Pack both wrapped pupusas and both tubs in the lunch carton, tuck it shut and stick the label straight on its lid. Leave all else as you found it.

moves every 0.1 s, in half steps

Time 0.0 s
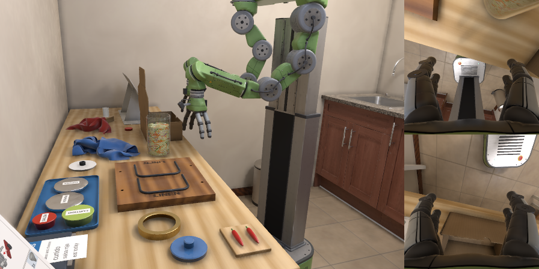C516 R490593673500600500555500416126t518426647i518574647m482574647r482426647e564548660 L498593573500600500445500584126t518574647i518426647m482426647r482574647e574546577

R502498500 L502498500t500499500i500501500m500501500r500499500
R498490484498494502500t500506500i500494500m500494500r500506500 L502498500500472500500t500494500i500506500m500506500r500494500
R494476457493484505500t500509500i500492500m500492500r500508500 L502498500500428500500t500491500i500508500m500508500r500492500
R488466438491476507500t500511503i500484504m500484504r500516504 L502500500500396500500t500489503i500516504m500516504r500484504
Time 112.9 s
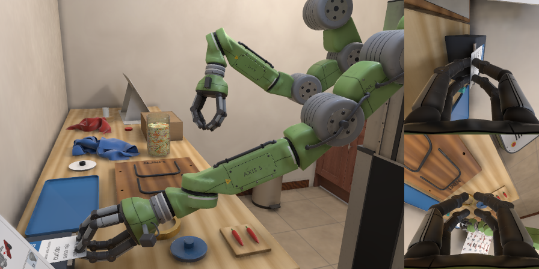C516 R507561473487594467592500462008t518488647i518511647m482512647r482488646e585535501 L446599380411535472466406490000t518507645i518496646m482495645r482507646e569537403

L506490499
L506482501
L506470501
L506462501
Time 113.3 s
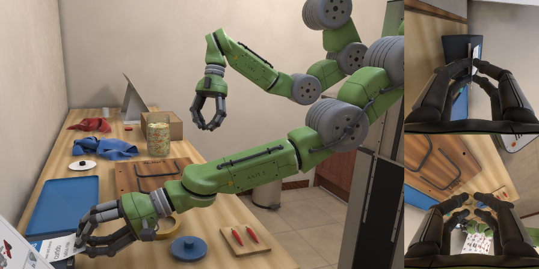C516 R507561473487594467592500462008t518488647i518511647m482512647r482488646e585535501 L446595380411536472466407490000t518507645i518496645m482496645r482507646e572540403

L506452501e524518501
L504448501e522516501
L504448501e520516501
L508444499e522516501
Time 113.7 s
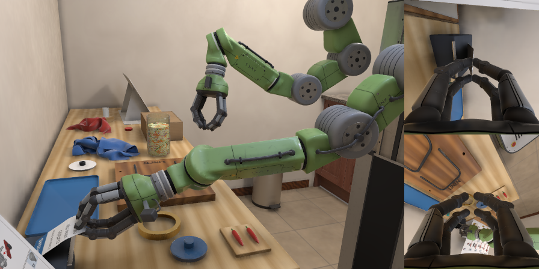C516 R507561473487594467592500462008t518488647i518511647m482512647r482488646e584535501 L447585380411536472466407490000t518507645i518496645m482496645r482507646e577544404

L530444502e542528504
Re498498500 L556446506e562540505
L579448511e580544507
L591446511
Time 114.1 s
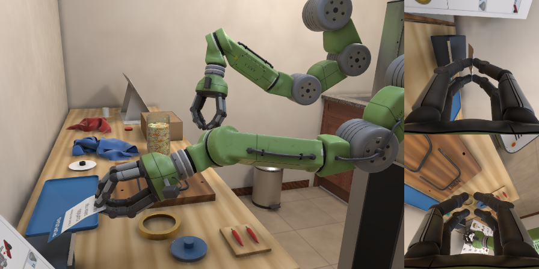C516 R507561473487594467592500462008t518488647i518511647m482512647r482488646e585535501 L459574382411536473465407490000t518507645i518496645m482496645r482507646e590551405

L598448510500500500500
L596452509
L596456509
L598460510
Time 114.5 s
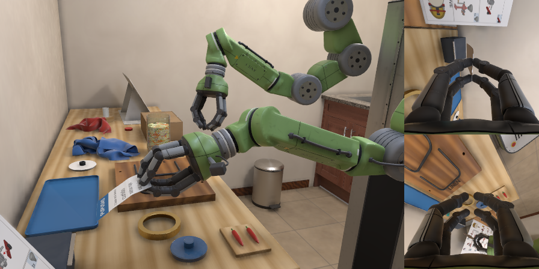C516 R507561473487594467592500462008t518488647i518511647m482512647r482488646e584535501 L479564384411536473465407490000t518507645i518496645m482496645r482507646e608557406

L600466510
L604470510
L606474511500498502500
L606476511
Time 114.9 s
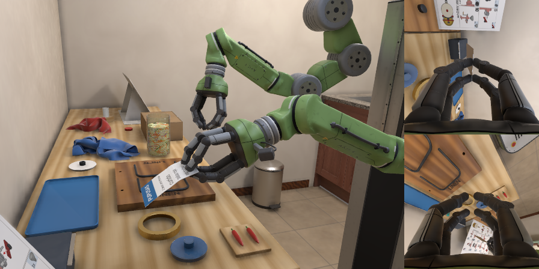C516 R507561473487594467592500462008t518488647i518511647m482512647r482488646e584535501 L501558387411536473466407489000t518507645i518496645m482496645r482507646e628558408

L606478511
L598478510
L564486505500498500500
hold
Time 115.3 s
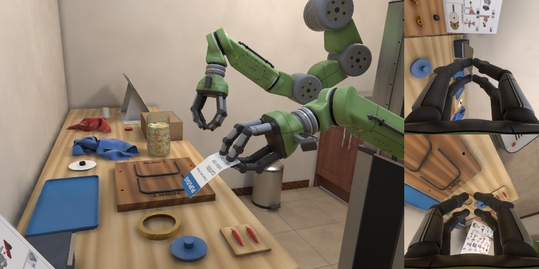C516 R507560473487594467592500462008t518488647i518511647m482512647r482488646e584535501 L517554388411536472466407489000t518507645i518496645m482496645r482507646e645556409

hold
L498502498
Li500516492m500514493
hold
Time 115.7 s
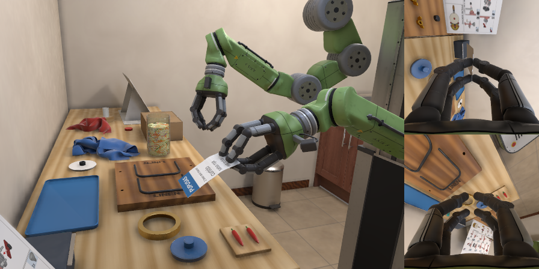C516 R507561473487594467592500462008t518488647i518511647m482512647r482488646e584535501 L517554388411536472466407489000t518507645i518496645m482496645r482507646e646556409

L506498501
L508498501
hold
L502500500
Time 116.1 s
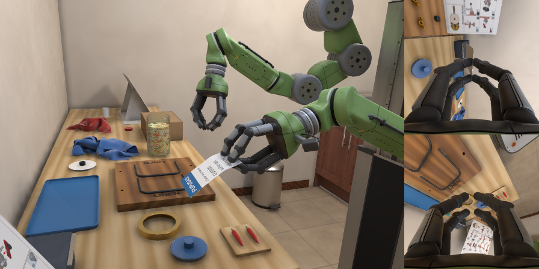C516 R507561473487594467592500462008t518488647i518511647m482512647r482488646e584535501 L517554388411536472466407489000t518507645i518496645m482496645r482507646e646556409

hold
hold
B500499500
B500496500
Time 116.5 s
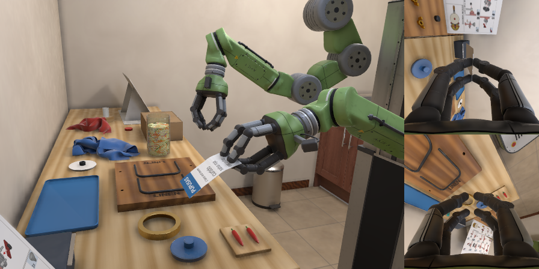C516 R507561473487594467592500462008t518488647i518511647m482512647r482488646e584535501 L517554388411536472466407489000t518507645i518496645m482496645r482507646e646556409

B499492500
L502498502 B499488500
B499484499
B499479499
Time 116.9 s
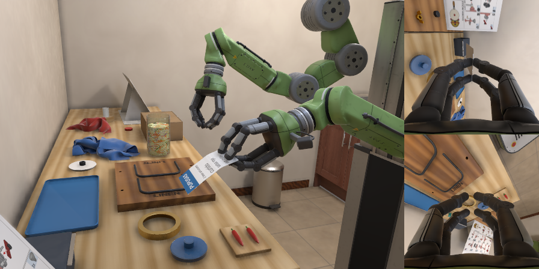C516 R506560478487594468592500462008t518488647i518511647m482512647r482488646e583535505 L516554393411536472466407489000t518507645i518496645m482496645r482507646e645556413

B498475499
B498471500
B498468500
B498464499
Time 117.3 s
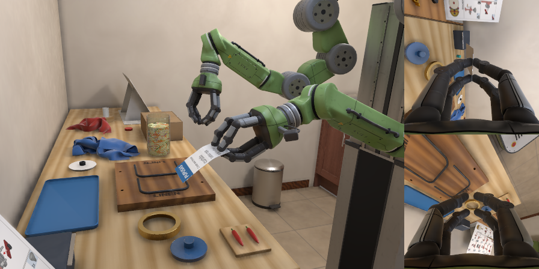C516 R503561491487594468592500461008t518488647i518511647m482512647r482488646e580535517 L513554406411536472466407489000t518507645i518496645m482496645r482507646e642556425

B497460499
B497456499
B497453499
B497451499
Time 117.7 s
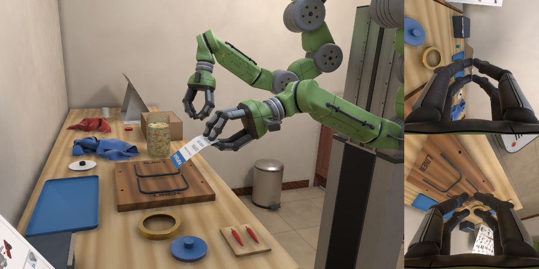C516 R498561509486594468592500461008t518488647i518511647m482512647r482488646e576535534 L508554424411536473466407489000t518507645i518496645m482496645r482507646e638556442

B496448499
B496445498
B496442498
B496439499
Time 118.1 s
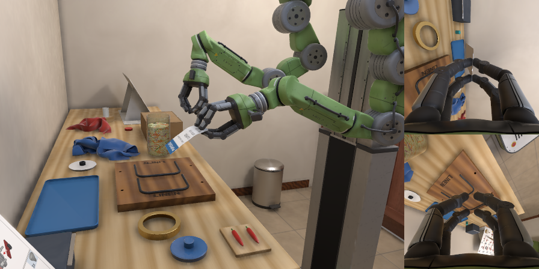C516 R493560532486594468592500461008t518488647i518511647m482512647r482488646e571535557 L503554447411536473466407489000t518507645i518496645m482496645r482507646e632556464

B495437499
B495436498
B495434498
B496433499
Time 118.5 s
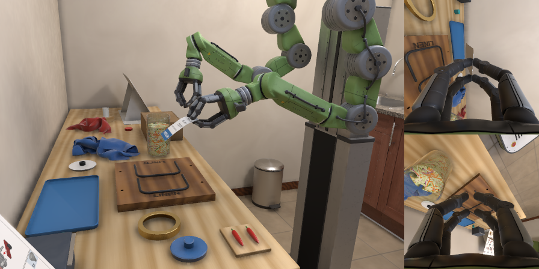C516 R487561560486594468592500460008t518488647i518511647m482512647r482488646e566535583 L496554475411536473466407490000t518507645i518496645m482496645r482507646e626556490

B496431499
Lt500487494m500513494r500481490 B495431498
B495430498
B495429498
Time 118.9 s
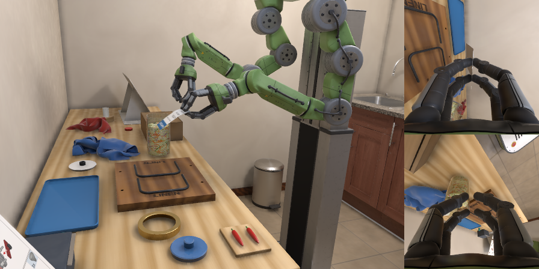C516 R481561589486594468592500460008t518488647i518511647m482512647r482488646e560535611 L489554504410536474466407490000t518507646i518496646m482495645r482506645e620556518

B495429499
B495429499
B495431498
B495431498
